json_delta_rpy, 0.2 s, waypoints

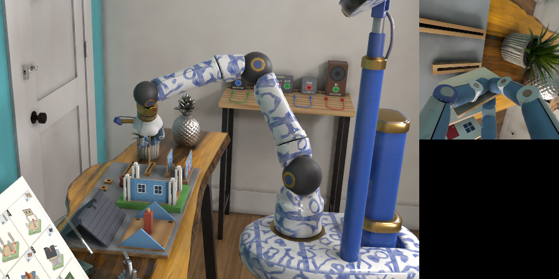R 526 -226 116, 5 -60 -80, -44 -73 52, 1, tips 0 -8 146, 6 2 146, -10 5 147. Base. Camera 316 1500 753, 1 -94 -34, -100 -2 3

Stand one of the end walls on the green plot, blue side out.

{"arm": {"position": {"x": 2.0, "y": 18.6, "z": 27.8}, "rotation": {"roll": 0.0, "pitch": 0.0, "yaw": 18.5}, "grip": 0.00, "thumb": {"thumb_x": 0.0, "thumb_y": 10.3, "thumb_z": -5.8}, "index": {"index_x": -14.2, "index_y": -6.9, "index_z": -8.5}, "middle": {"middle_x": 16.1, "middle_y": -9.2, "middle_z": -9.5}}, "base": {"forward": 0.3, "left": -0.4, "turn_left": 0.0}}
